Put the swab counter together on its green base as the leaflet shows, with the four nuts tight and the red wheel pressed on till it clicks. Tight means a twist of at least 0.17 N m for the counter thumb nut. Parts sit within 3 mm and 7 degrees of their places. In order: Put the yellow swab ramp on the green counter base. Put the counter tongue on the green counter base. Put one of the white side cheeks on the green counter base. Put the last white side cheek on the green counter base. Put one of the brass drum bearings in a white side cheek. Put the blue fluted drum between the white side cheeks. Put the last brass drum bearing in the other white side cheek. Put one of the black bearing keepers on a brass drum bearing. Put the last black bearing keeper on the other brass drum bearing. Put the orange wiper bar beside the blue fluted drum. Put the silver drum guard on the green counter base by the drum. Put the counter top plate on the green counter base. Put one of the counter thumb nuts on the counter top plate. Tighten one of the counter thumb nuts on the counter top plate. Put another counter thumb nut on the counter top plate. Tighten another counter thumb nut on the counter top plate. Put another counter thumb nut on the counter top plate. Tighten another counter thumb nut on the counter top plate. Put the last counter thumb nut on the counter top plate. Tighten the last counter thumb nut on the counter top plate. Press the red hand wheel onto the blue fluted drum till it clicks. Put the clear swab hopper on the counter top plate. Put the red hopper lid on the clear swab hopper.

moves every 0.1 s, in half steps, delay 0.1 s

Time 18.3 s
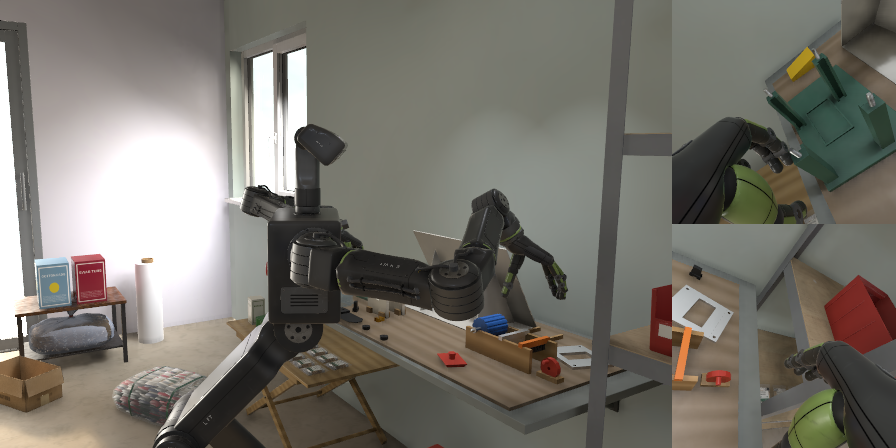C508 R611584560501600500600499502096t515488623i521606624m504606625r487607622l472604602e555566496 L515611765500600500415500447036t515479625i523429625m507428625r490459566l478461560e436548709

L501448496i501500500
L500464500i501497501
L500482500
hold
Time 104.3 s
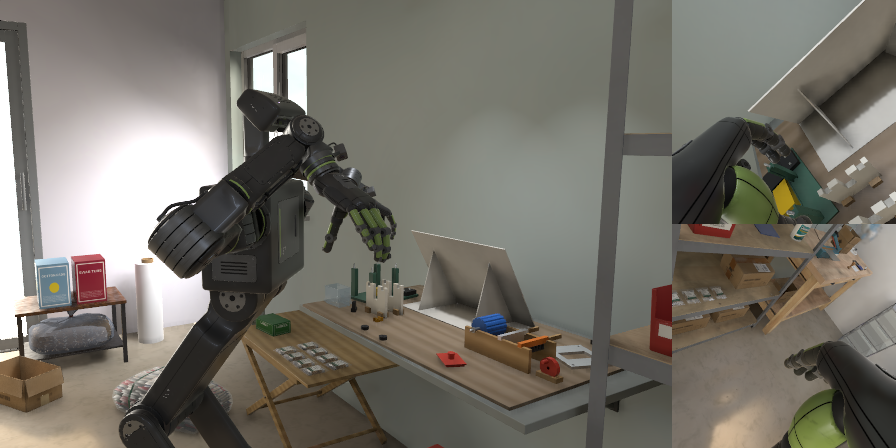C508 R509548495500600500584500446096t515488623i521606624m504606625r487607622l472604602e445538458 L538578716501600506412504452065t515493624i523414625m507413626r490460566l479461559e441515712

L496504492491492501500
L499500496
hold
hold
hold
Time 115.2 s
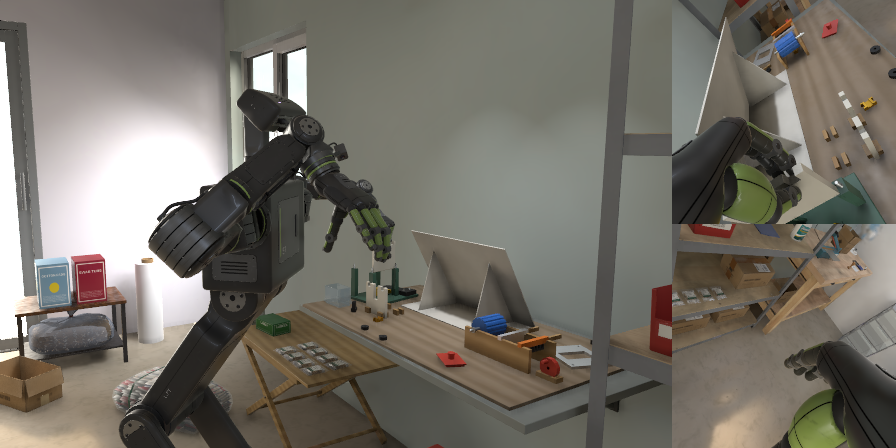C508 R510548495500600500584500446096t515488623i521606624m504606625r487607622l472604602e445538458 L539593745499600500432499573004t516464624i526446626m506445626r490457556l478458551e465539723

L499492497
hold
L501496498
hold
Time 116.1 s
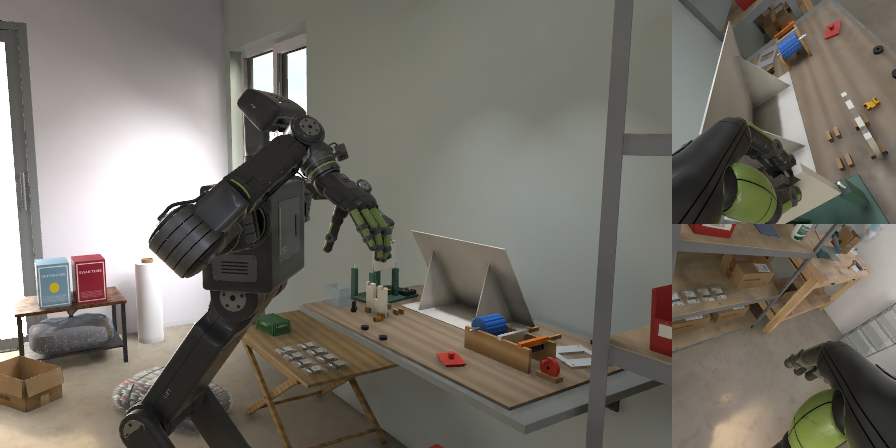C508 R510548495500600500584500446096t515488623i521606624m504606625r487607622l472604602e445538458 L539593745503600500432502573004t516464624i526446626m506445626r490457556l478458551e464539723

L500506500
L500508500i494517492m499513492
hold
hold
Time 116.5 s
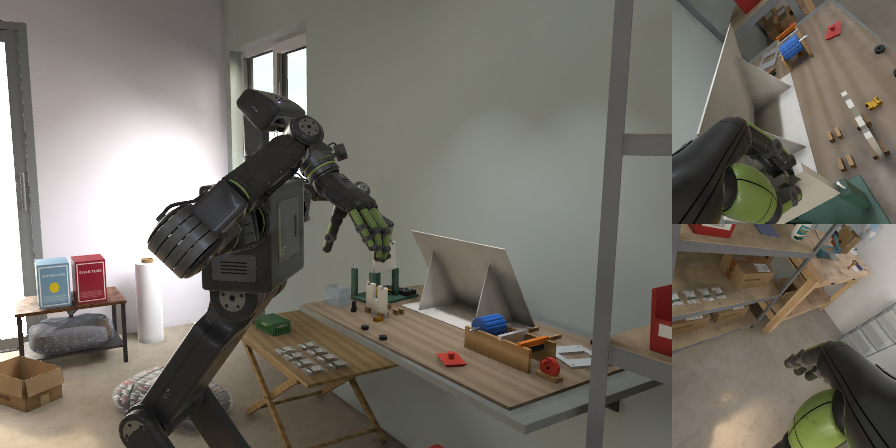C508 R509548494500600500584500446096t515488623i521606624m504606625r487607622l472604602e445538458 L539594744505600499432504574004t517464624i526446626m507445626r490457556l478458551e463540723

hold
hold
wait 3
L505510504499500504500
L507518505496500505500
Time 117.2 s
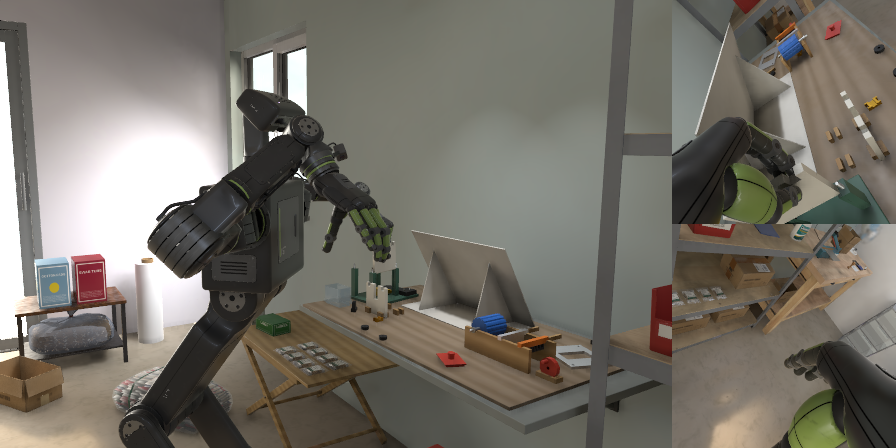C508 R509548494500600500584500446096t515488623i521606624m504606625r487607622l472604602e445538458 L539594744505600499432504574004t517464624i524446626m508445625r490457556l478458551e463540723

L507532505499500504500
L508544507
L509554510t500473489m497513494
L507558509t498472488i496515494
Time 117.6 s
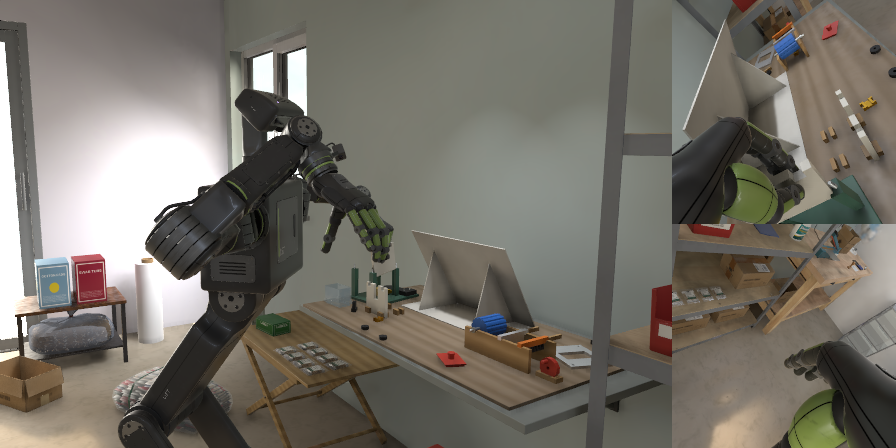C508 R509548494501600500584500446096t515488623i521606624m504606625r487607622l472604602e445538458 L538598744502600497433504574004t521465624i524446626m508445624r490457556l478458551e466541724

L505566508
L503582510
L507508509497500501500
L507508509499500502500
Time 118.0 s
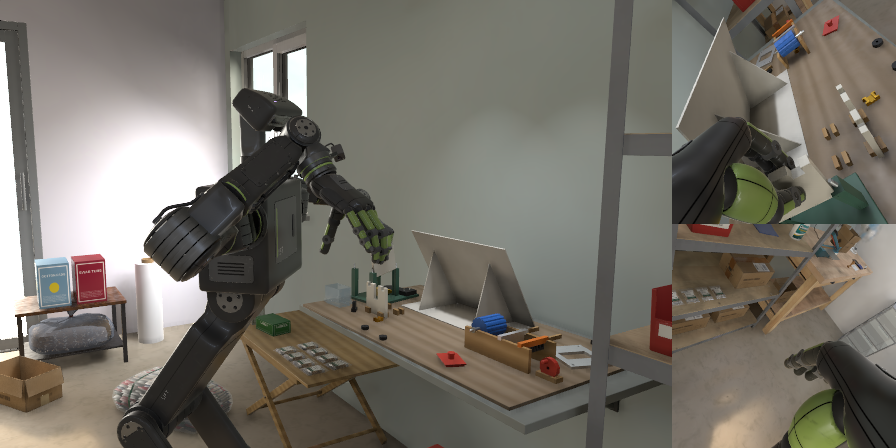C508 R508548493501600501584500446096t515488623i521606624m504606625r487607622l472604602e446538458 L539600744505600499433504574004t520467625i523448625m505448624r490456554l478458550e467541724

hold
L505508504500498500500
hold
hold
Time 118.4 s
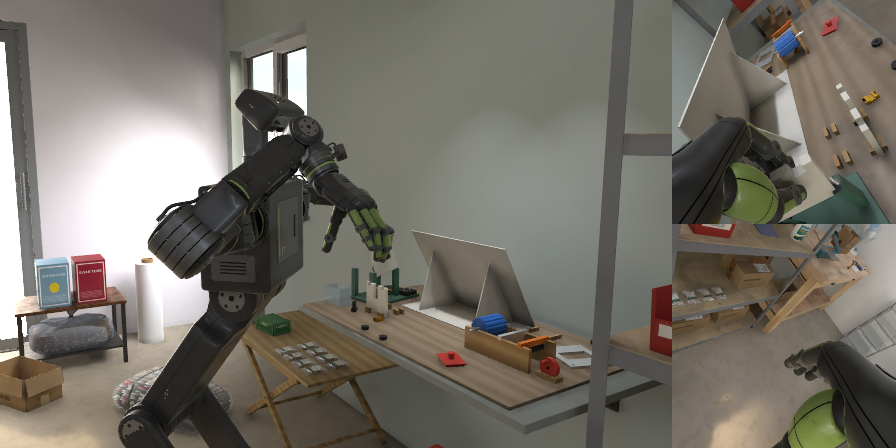C508 R509548494500600500584500446096t515488623i521606624m504606625r487607622l472604602e446538458 L539600745505600499433504574003t522466625i524447626m505448624r490456556l478458551e465541724

L505506504
L503506503
L504504501
L502502501
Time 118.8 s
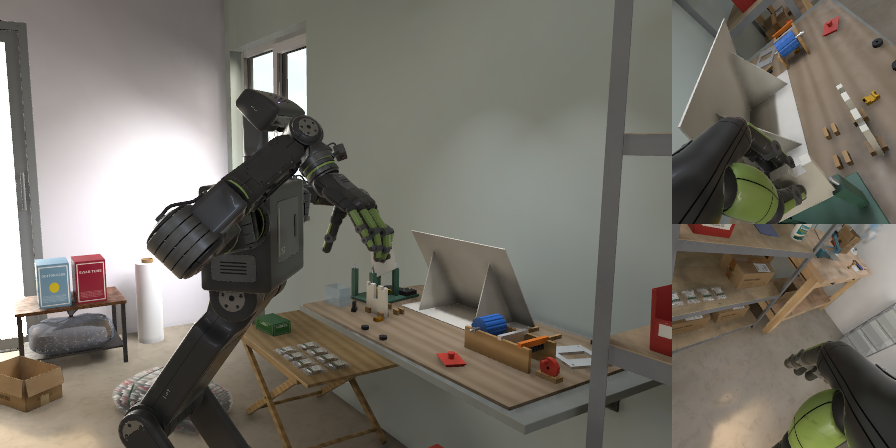C508 R509548494500600500584500446096t515488623i521606624m504606625r487607622l472604602e445538458 L539600745505600499433505574003t522466625i524447626m505448624r490456556l478458551e465541723

hold
L503496503496500505500
L507490505493500508500
L508484507490500511500
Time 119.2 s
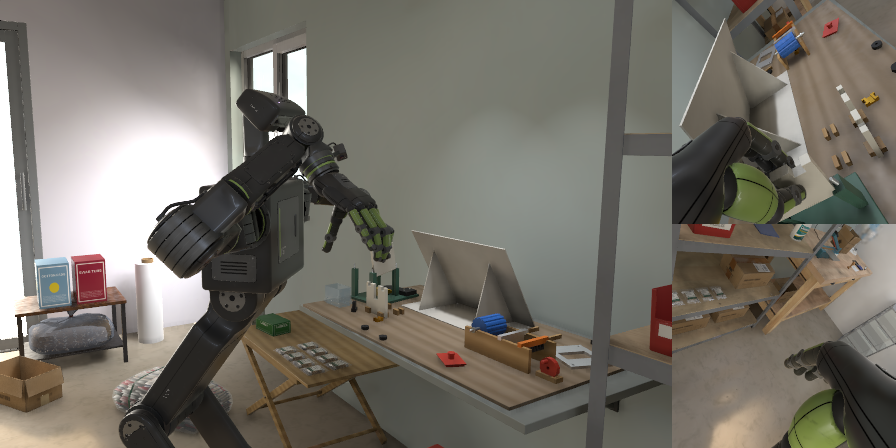C508 R509548495500600500584500446096t515488623i521606624m504606625r487607622l472604602e445538458 L539599745503600497433505574003t521465625i524446626m505448624r490456556l478458551e466541724

L508484507490500511500
L509484505491500514500
L509486505491500514500
L506490502493500508500
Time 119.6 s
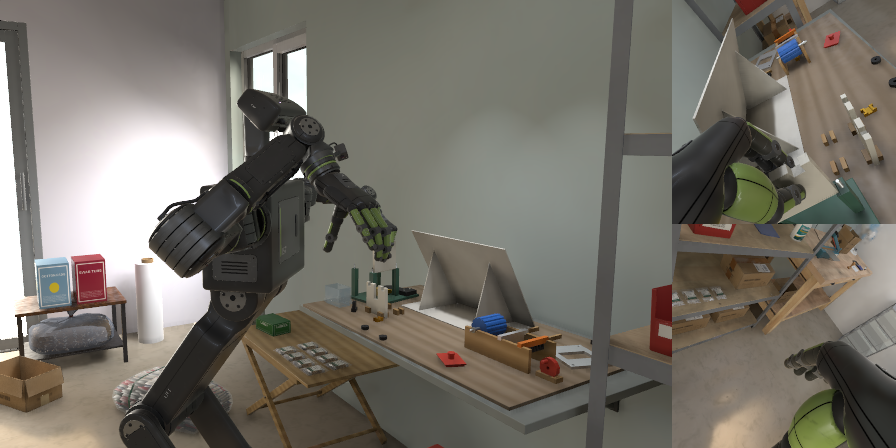C508 R510548495500600500584500446096t515488623i521606624m504606625r487607622l472604602e445538458 L541597746495599489432504574003t521465625i524446626m505448624r490456556l478458551e474541724

hold
hold
hold
hold
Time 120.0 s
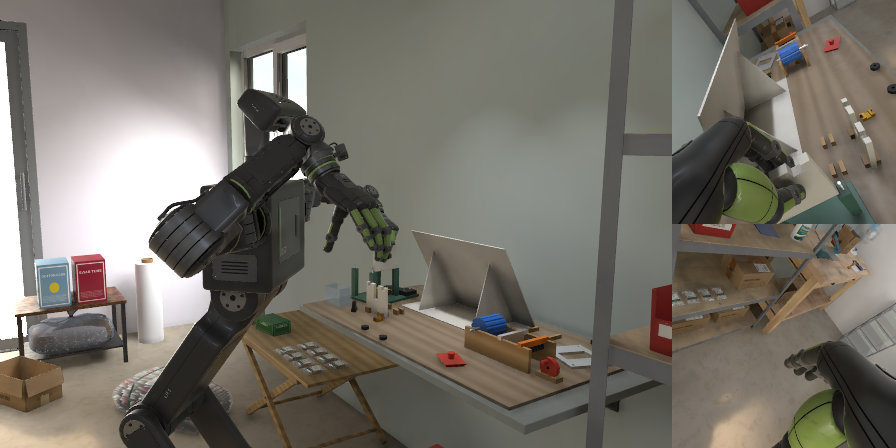C508 R510548495500600500584500446096t515488623i521606624m504606625r487607622l472604602e445538458 L541596747492599487432505573003t521465624i524446626m505448624r490456556l478458551e478542723

L499498497501500496500
L495500496503500492500
L495504496
L497504497t499472488i497516493m500511493
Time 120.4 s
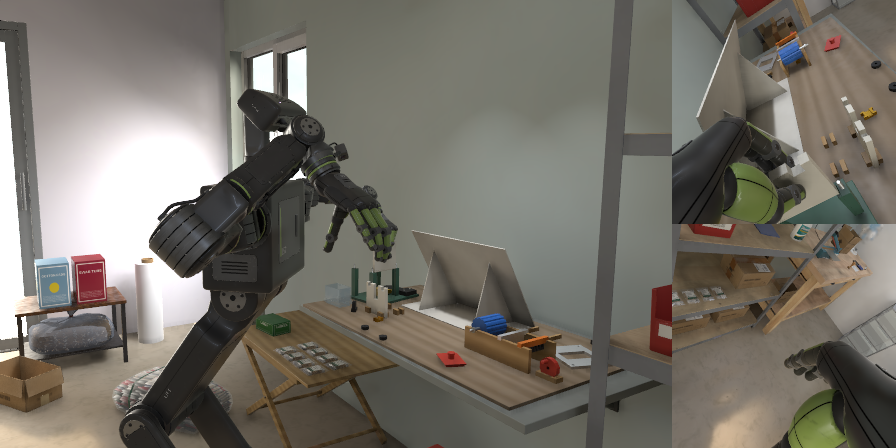C508 R510548495500600500584500446096t515488623i521606624m504606625r487607622l472604602e445538458 L541597746495599488432506574003t521465624i524446626m505448624r490456556l478458551e476542724

L500506500
L500506500
L501506498m500509495
L499506496t498471487i492517492m501497502
